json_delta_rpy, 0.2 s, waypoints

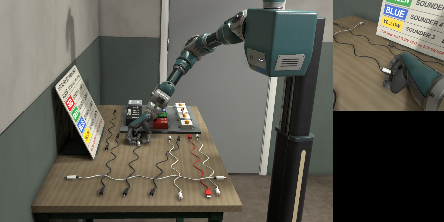R 473 -220 -15, 2 47 -88, 100 -5 0, 8, tips 18 30 106, 18 64 108, 6 43 74, -10 40 66, -21 39 59. Base. Camera 774 1262 591, -26 -92 -29, -97 26 3

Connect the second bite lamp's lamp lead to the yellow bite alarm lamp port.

{"arm": {"position": {"x": -0.3, "y": -0.3, "z": -1.7}, "rotation": {"roll": -0.1, "pitch": 0.1, "yaw": 0.0}, "grip": 0.08, "thumb": {"thumb_x": -0.7, "thumb_y": 1.4, "thumb_z": 0.2}, "index": {"index_x": 0.0, "index_y": -1.5, "index_z": 0.0}, "middle": {"middle_x": -0.1, "middle_y": 0.0, "middle_z": -0.7}, "ring": {"ring_x": -0.2, "ring_y": 0.3, "ring_z": -0.4}, "little": {"little_x": 0.1, "little_y": 0.6, "little_z": -0.8}}, "base": {"forward": 0.0, "left": 0.2, "turn_left": 0.0}}
